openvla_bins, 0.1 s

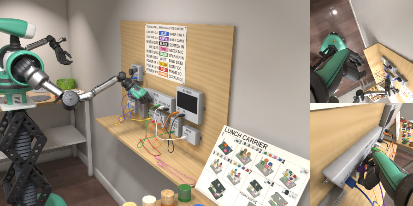R -47 -6 1909, 36 71 61, 72 20 -66, 7, tips 14 32 106, 18 63 109, 7 45 63, -10 43 56, -22 42 51. L -620 -322 2297, 78 36 -51, 6 -85 -52, 20, tips 15 -29 124, 21 -64 125, 4 -65 125, -12 -65 122, -28 -67 109. Base. Camera 737, 1 -96 -28

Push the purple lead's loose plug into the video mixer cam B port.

128 128 128 128 128 128 0 128 128 128 128 128 128 128 128 128 128 128 128 128 128 128 128 128 128 128 128 128 54 128 128 128 128 128 128 128 128 128 128 128 128 128 128 128 128 128 128
